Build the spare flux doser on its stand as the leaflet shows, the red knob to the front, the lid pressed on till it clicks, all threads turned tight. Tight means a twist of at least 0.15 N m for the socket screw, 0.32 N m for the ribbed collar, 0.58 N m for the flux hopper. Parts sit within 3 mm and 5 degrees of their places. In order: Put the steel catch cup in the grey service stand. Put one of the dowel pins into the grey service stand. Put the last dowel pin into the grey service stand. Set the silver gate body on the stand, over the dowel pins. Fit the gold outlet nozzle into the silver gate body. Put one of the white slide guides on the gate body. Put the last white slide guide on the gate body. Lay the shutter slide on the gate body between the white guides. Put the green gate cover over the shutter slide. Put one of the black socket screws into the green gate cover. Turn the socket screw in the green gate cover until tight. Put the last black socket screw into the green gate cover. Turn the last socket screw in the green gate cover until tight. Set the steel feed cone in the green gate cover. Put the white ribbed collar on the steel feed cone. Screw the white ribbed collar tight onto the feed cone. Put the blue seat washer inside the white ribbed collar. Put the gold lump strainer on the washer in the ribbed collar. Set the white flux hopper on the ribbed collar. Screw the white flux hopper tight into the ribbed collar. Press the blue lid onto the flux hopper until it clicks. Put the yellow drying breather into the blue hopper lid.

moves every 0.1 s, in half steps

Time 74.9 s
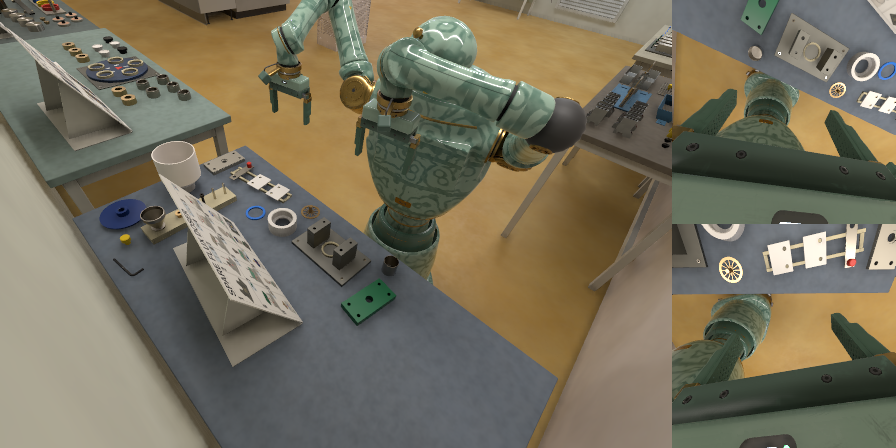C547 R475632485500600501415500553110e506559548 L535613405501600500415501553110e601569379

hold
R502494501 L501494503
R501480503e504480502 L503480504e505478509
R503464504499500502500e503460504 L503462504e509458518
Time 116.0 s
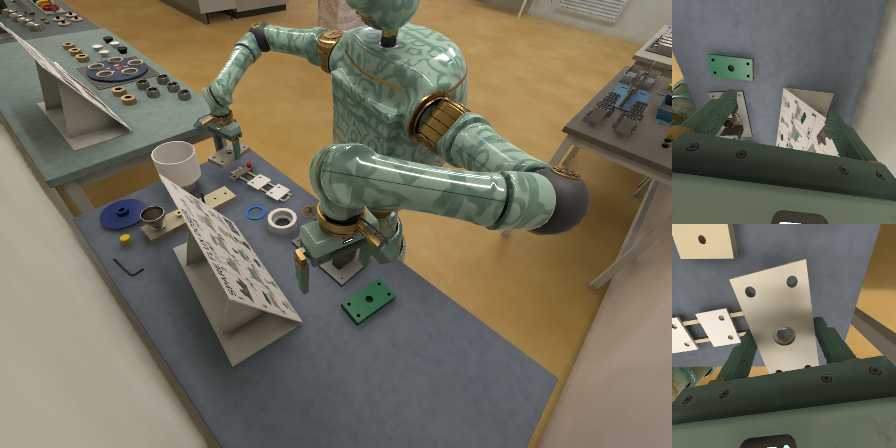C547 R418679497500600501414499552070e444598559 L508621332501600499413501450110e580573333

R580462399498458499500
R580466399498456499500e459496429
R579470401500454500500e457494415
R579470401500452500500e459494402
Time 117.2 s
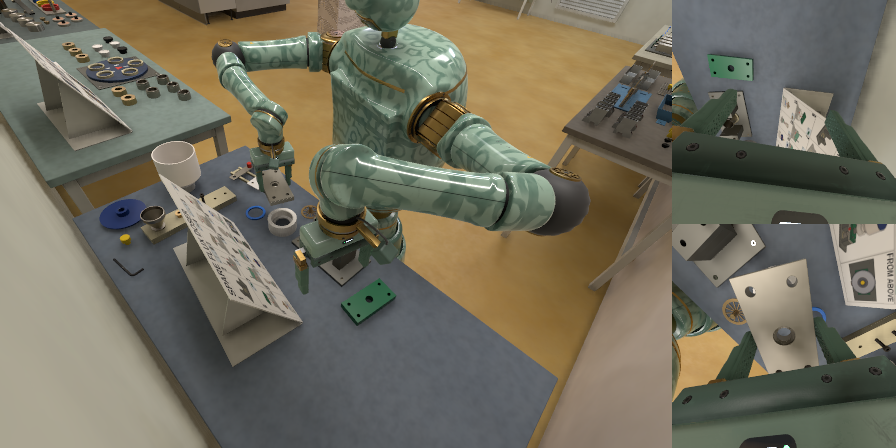C547 R469660433500600501411500454070e431594494 L508621332501600499413501450110e579573333

R579474401498462499500
R579478401498466499500e552502389
R577482406498470499500
R560496427498478499500
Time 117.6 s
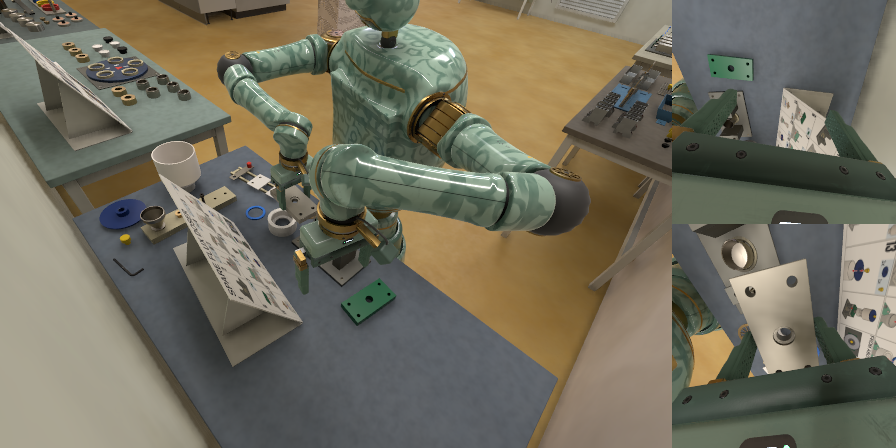C547 R483656415500600501424501435070e442594470 L508621332501600499413501450110e579573333

R540506450497486501500
R516506477497494501500
R504500493
hold
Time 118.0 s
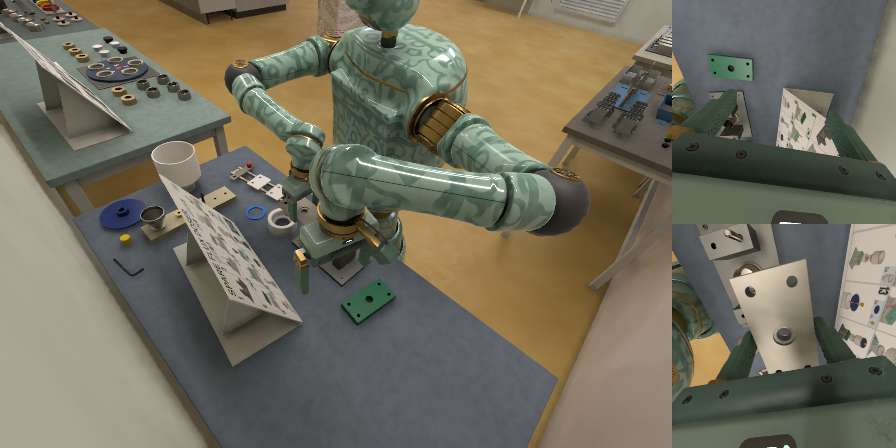C547 R491657406499600500430500428070e447595463 L508621332501600499413501450110e579573333

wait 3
R499498502
hold
R499498502
hold
hold
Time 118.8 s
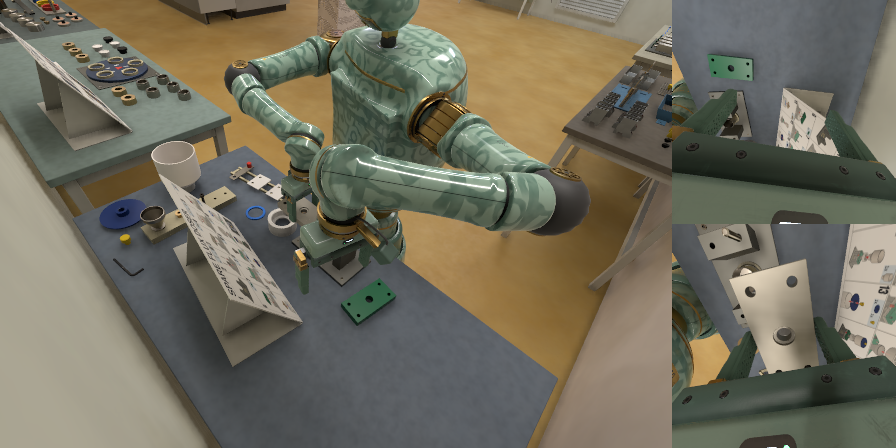C547 R490657406499600500430500429070e447595464 L508621332501600499413501450110e580573333

hold
R524502501
R547506500
R564510502
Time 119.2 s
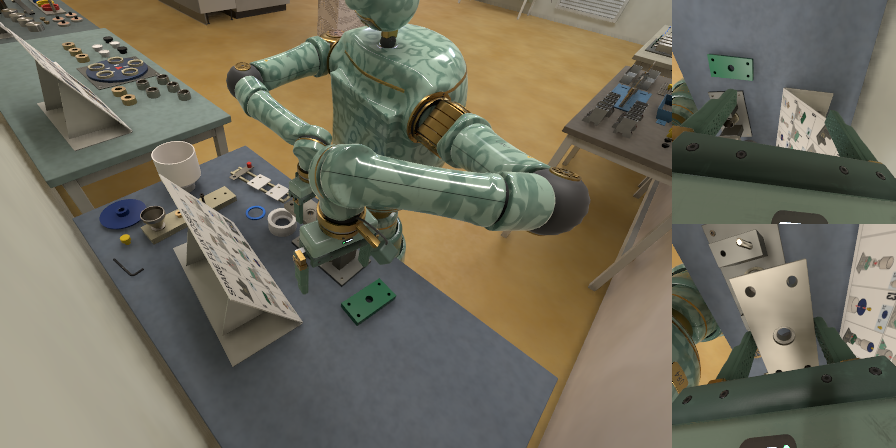C547 R496659406499600500430500429070e449596461 L508621332501600499413501450110e579573333

R566510501
R568514502
R561516503
R539520501e521524484
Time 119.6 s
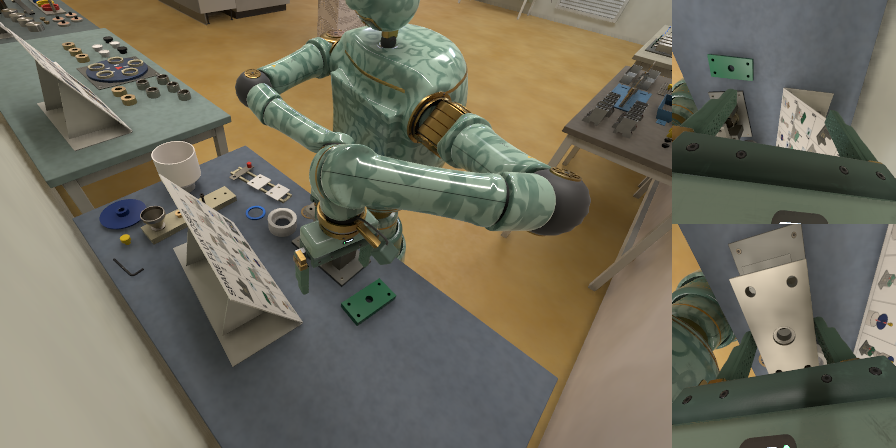C547 R509662407499600500430499429070e455597455 L508621332501600499413501450110e579573333

R520524501e512528495
R506524501e504522500
R502516501
R502508501
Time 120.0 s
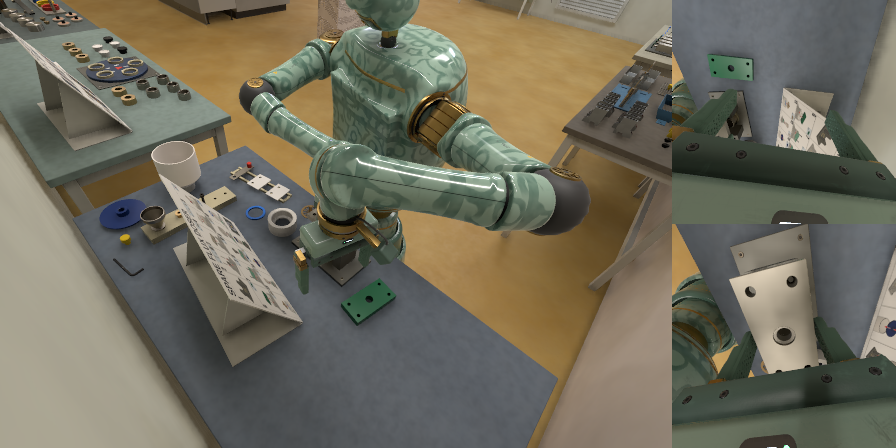C547 R511667406499600500430500429070e457601454 L508621332501600499413501450110e579573333

hold
hold
R499496502
R499498502
R500512500
